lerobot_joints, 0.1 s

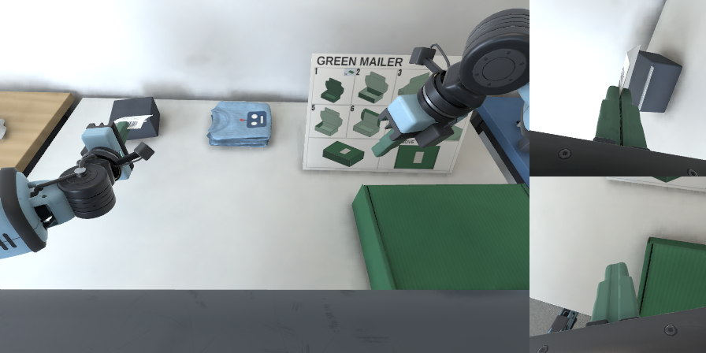R joints 96 55 -72 117 86 -82 40, 462 -211 1023, 16 25 -95, 35 -92 -18, 0. L joints 71 60 -82 115 -19 -62 9, 582 323 960, 97 13 -23, -23 -2 -97, 0. Torso joints 468. Base. Head 0 54. Camera 146 0 1377, 58 0 -81, 0 -100 0
{"right_j1.pos": 95.8, "right_j2.pos": 55.5, "right_j3.pos": -72.0, "right_j4.pos": 116.6, "right_j5.pos": 86.2, "right_j6.pos": -82.4, "right_j7.pos": 40.2, "right_grip.pos": 0, "left_j1.pos": 71.2, "left_j2.pos": 60.3, "left_j3.pos": -81.7, "left_j4.pos": 114.5, "left_j5.pos": -19.5, "left_j6.pos": -61.9, "left_j7.pos": 8.9, "left_grip.pos": 0, "t1.pos": 468.3, "forward.pos": 0.0, "left.pos": 0.0, "turn_left.pos": 0.0, "pan.pos": 0.1, "tilt.pos": 54.3}

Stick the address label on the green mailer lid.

{"right_j1.pos": 95.8, "right_j2.pos": 55.5, "right_j3.pos": -72.0, "right_j4.pos": 116.7, "right_j5.pos": 86.2, "right_j6.pos": -82.4, "right_j7.pos": 40.2, "right_grip.pos": 0, "left_j1.pos": 70.7, "left_j2.pos": 59.7, "left_j3.pos": -81.8, "left_j4.pos": 119.2, "left_j5.pos": -18.6, "left_j6.pos": -66.1, "left_j7.pos": 6.8, "left_grip.pos": 0, "t1.pos": 468.3, "forward.pos": -0.1, "left.pos": -0.2, "turn_left.pos": 0.0, "pan.pos": 0.1, "tilt.pos": 54.1}
